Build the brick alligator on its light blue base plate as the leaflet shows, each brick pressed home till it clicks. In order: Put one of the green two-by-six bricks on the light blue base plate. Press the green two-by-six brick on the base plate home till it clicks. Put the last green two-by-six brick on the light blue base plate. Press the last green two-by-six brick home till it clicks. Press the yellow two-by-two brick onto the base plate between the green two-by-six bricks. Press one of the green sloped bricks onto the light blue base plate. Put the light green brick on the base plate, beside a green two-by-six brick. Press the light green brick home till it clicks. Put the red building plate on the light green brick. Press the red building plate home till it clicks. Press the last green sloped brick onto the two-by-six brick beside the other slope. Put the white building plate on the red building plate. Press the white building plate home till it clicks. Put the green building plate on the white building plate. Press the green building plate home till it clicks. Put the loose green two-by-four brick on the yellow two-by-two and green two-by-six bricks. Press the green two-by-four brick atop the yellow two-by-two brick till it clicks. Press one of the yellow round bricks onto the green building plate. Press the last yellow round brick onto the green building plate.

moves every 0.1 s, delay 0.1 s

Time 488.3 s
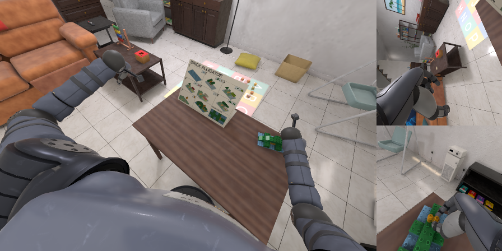C558 R645667325512593535594500467004t516533624i517559625m506545563r490543555l478542551e594620238 L413609389443582510482500402034t515487624i515420625m506456574r490460566l479461559e387580297

R500506499
R500506499
hold
R500505499
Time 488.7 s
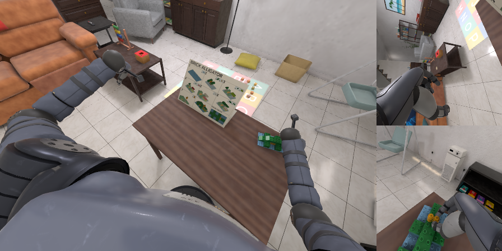C558 R646668325512593535594500467004t516533624i517559625m506545563r490543555l478542551e594621238 L413609389443582510482500402034t515487624i515420625m506456574r490460566l479461559e387580298

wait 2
R500503500t500506498i500495498
R500501500t499500500i500499500e503499499
R500500499500500500500t500498500i500501500e504499498
R500498499t500497500i500502500
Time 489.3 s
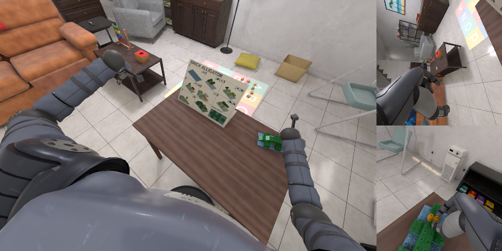C558 R645668325512593535594500467005t516532624i516560626m506545563r490543555l478542551e595620238 L413609389443582510482500402034t515487624i515420625m506456574r490460566l479461559e387580297

R500492500t500496500i500503500
R500485499t500493500i500509500m500500502r500499502l500499501
R498474496t499485500i499516500m500498506r500498506l501498505
R494465492t499479500i499522500m500499506r500499504l500499504
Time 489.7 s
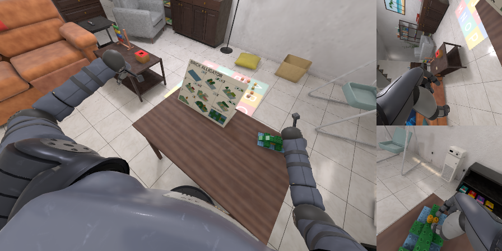C558 R645665324512593535594500467011t516528624i516564626m506545563r490543556l478541551e596620237 L413609389443582510482500402034t515487624i515420625m506456574r490460566l479461559e387580297

R491458488i499518500m500500506r500497504l501498504
R489456485m500500506r500499505l500499504
R489459484l501499504e508498490
R489465486m500499503l500501503e508497492
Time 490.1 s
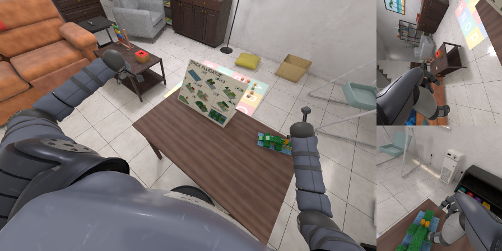C558 R641645319512593536594500467042t515508624i515586626m506544572r490540563l478539557e598620232 L413609389443582510482500402034t515487624i515420625m506456574r490460566l479461559e387580298

R492474490r500500502l500500502
R495484494m500500501l500500501
R498493497r500500501
hold
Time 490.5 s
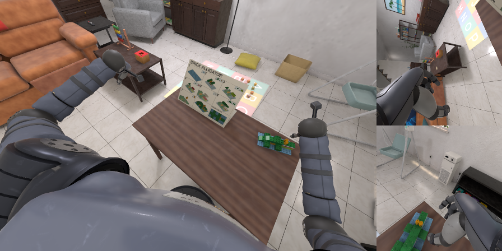C558 R638635315512593535594500467043t515507624i515587626m506544574r490540566l478539560e600619231 L413609389443582510482500402034t515487624i515420625m506456574r490460566l479461559e387580297

hold
hold
hold
hold
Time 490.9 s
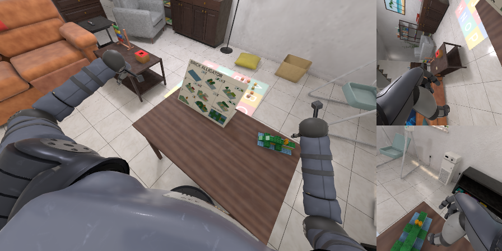C558 R638635315512593535594500467043t515507624i515587626m506544574r490540566l478539560e600619231 L413609389443582510482500402034t515487624i515420625m506456574r490460566l479461559e387580297

hold
hold
hold
hold
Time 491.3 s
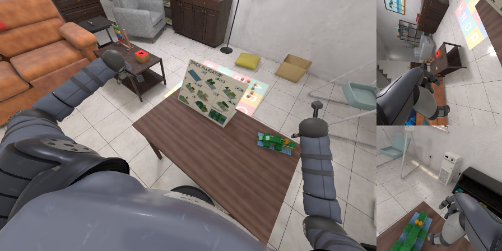C558 R638635315512593535594500467043t515507624i515587626m506544574r490540566l478539560e600619231 L413609389443582510482500402034t515487624i515420625m506456574r490460566l479461559e387580297

done
